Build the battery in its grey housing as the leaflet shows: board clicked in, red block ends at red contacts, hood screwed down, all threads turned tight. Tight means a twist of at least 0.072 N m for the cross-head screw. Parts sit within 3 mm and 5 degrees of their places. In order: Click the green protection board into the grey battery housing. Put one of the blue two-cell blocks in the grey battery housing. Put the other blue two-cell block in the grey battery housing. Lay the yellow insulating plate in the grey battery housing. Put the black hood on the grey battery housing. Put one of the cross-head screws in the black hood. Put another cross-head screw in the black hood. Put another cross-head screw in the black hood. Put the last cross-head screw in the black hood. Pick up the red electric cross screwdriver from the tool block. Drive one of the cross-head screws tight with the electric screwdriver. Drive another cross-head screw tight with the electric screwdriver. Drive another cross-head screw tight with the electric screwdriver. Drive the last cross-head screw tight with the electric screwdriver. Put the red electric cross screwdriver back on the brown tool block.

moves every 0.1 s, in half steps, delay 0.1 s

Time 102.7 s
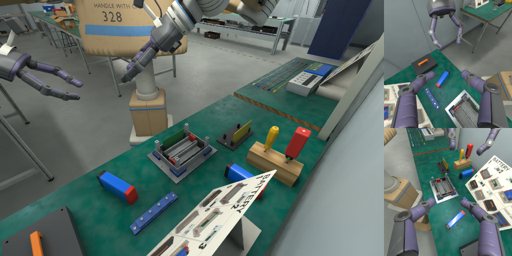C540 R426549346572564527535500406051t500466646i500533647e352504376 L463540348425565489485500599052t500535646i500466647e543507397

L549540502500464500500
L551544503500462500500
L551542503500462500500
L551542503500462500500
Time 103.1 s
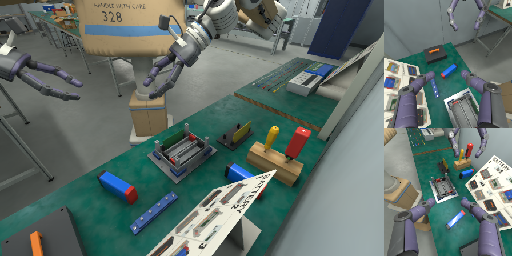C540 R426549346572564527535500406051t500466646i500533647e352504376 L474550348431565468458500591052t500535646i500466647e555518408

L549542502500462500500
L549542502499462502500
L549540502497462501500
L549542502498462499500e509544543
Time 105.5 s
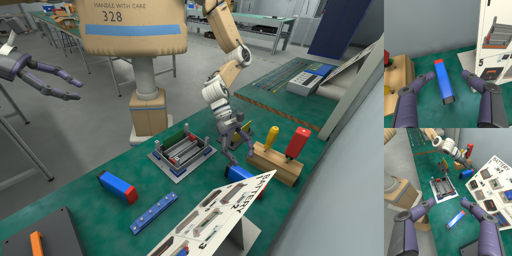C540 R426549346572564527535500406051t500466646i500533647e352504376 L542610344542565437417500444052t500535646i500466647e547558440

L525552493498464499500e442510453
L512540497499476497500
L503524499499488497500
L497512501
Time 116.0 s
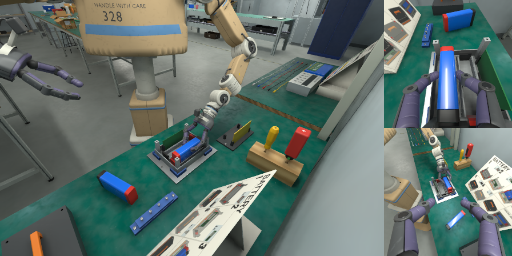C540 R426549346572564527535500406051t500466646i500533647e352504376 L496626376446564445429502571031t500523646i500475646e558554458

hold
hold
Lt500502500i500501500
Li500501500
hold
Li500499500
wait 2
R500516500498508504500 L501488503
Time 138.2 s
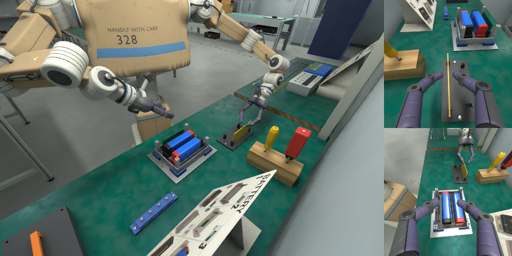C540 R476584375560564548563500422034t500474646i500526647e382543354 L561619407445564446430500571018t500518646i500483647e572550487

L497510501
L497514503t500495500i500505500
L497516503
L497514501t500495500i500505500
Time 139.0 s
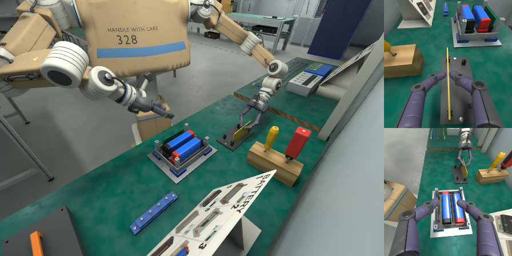C540 R476584375560564548563500422034t500474646i500526647e382543354 L561624407445564446430500571003t500510646i500490647e571552485

Lt500498499i500504498
Lt500494496i500511494
Lt500489494i500518491
Lt500487493i500518490
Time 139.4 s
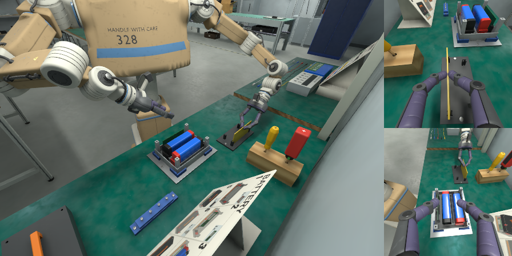C540 R476584375560564548563500422034t500474646i500526647e382543354 L561624407445564446430500571000t500508646i500492647e571552485

Li500518491
Lt500488494
hold
L496490500
L497482501
L497470503
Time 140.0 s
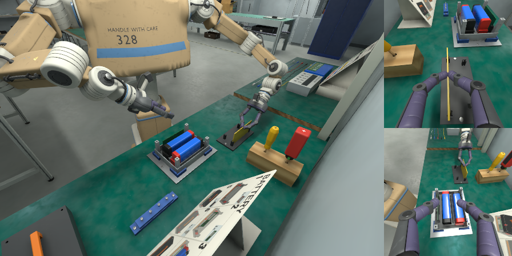C540 R476584375560564548563500422034t500474646i500526647e382543354 L561624407445564446430500571000t500507645i500493646e571552485

L497458503
L497446503
L495440502
L491434500
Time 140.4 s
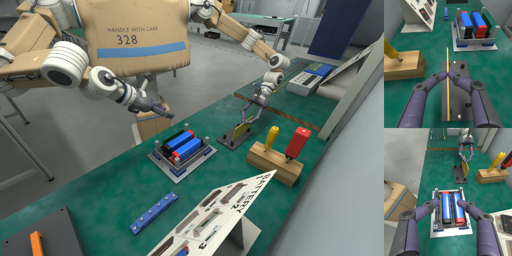C540 R476584375560564548563500422034t500474646i500526647e382543354 L561616407446565446430500571000t500507645i500493646e573548489

L482432496
L456436485
L428444475
L409458469
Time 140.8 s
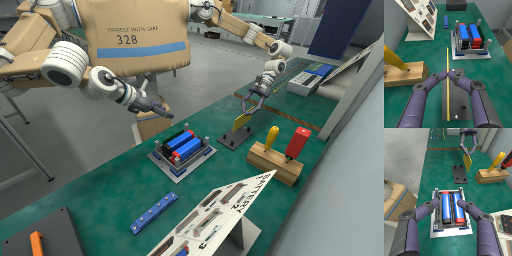C540 R476584375560564548563500422034t500474646i500526647e382543354 L556603405446565446430500571000t500507645i500493646e574543493

L398474464
L392484461
L394488462
L394488462
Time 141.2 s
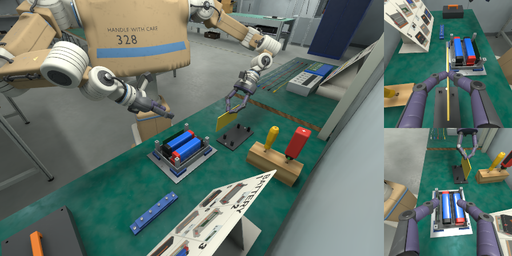C540 R476584375560564548563500422034t500474646i500526647e382543354 L536597397446565447430500571000t500507645i500493646e572549489

L394490462
L394492462
L396494463
L400502465
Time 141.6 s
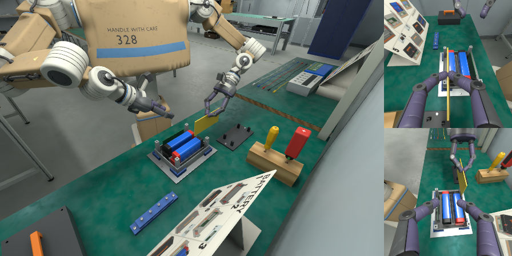C540 R476584375560564548563500422034t500474646i500526647e382543354 L513596389446564446430500571000t500507645i500493646e566560477

L409510469
L433520479
L459526489
L482524496
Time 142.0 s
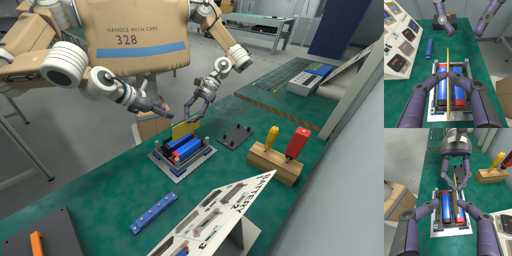C540 R476584375560564548563500422034t500474646i500526647e382543354 L494598381445564446430500571000t500507645i500493646e557568464

L496516500
L499508502
hold
hold
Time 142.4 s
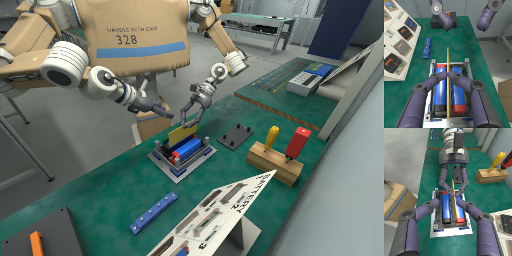C540 R476584375560564548563500422034t500474646i500526647e382543354 L492602381445564446430500571000t500507645i500493646e555571464

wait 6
L499498502
hold
hold
hold
L499500502498500499500
L497504501497498497500
L497508501497496497500
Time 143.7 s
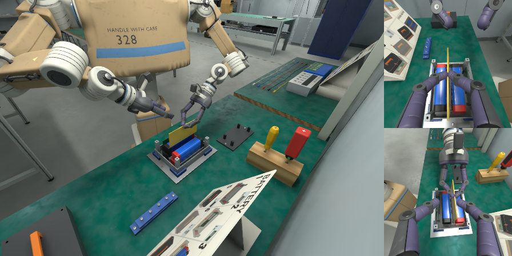C540 R476584375560564548563500422034t500474646i500526647e382543354 L492603381446564446430500571000t500507645i500493646e554571465

L497514503498498499500
L499524502
L499534502
L499538502
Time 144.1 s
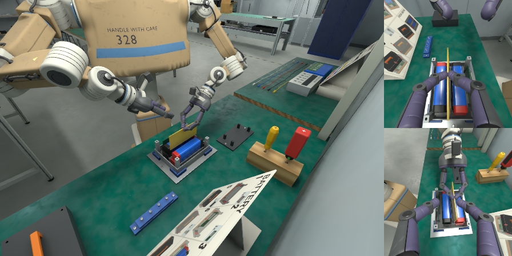C540 R476584375560564548563500422034t500474646i500526647e382543354 L492607380447564445429502570000t500507645i500493646e553573467

L499538502
L499530502
L498516504
L499506502
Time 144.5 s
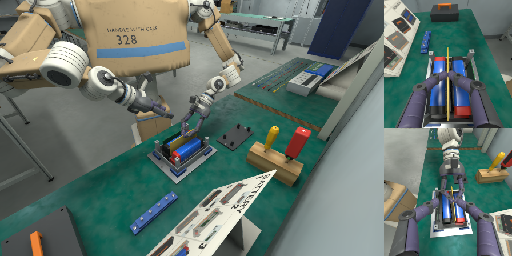C540 R476584375560564548563500422034t500474646i500526647e382543354 L492615380447564445429502570000t500507645i500493646e550575470

L497500501
hold
hold
hold
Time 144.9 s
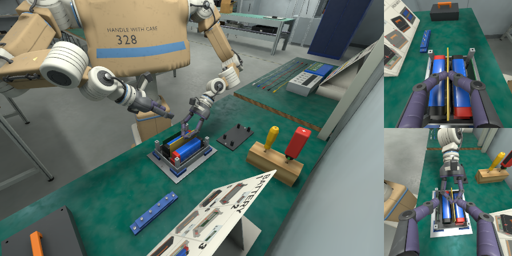C540 R476584375560564548563500422034t500474646i500526647e382543354 L492616380447564444429502570000t500507645i500493646e550576470

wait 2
L499498502
L499500502
L497502501500498500500
L497504503
L498508504
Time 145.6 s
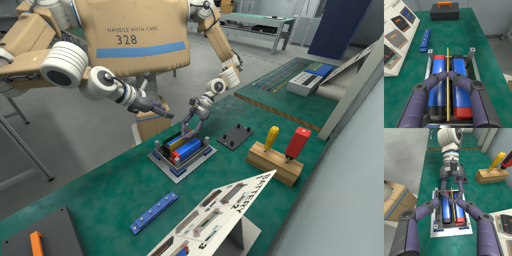C540 R476584375560564548563500422034t500474646i500526647e382543354 L492617380447564444428502570000t500507645i500493646e549576470

L499510502
L499512502
L499514502
L499510502
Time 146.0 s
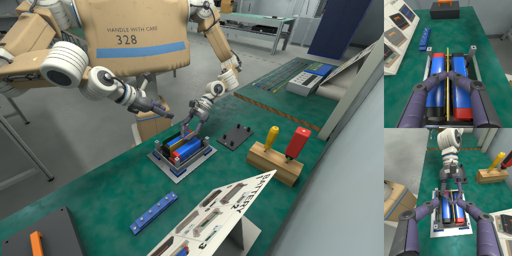C540 R476584375560564548563500422034t500474646i500526647e382543354 L492620381448564444428502570000t500507645i500493646e549577471

L499504502
L499500502
hold
hold
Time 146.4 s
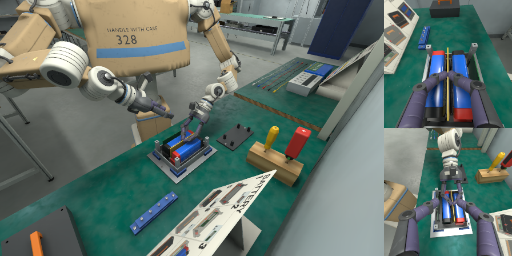C540 R476584375560564548563500422034t500474646i500526647e382543354 L492622380448564444428502570000t500507645i500493646e548577472

hold
hold
Lt500494497i500509496
Lt500499500i500501500
Lt500502500i500498500
Lt500504500i500496500
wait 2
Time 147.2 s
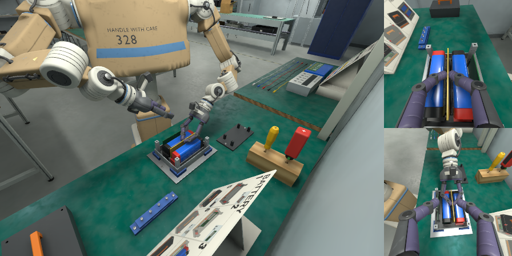C540 R476584375560564548563500422034t500474646i500526647e382543354 L492622380448564444428502569002t500510646i500491646e548577472

Lt500502500i500498500
hold
hold
hold
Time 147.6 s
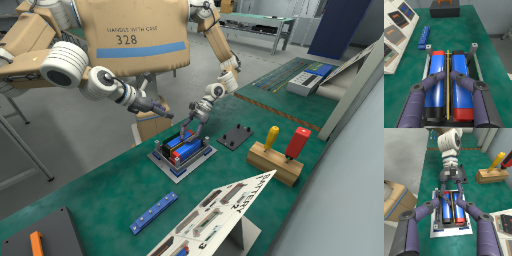C540 R476584375560564548563500422034t500474646i500526647e382543354 L492622380448564444428502569007t500512646i500488646e548577472

Lt500501500
hold
hold
R484502486500508500500 L499488502
R468508468500516500500 L499474502t500507500i500493500
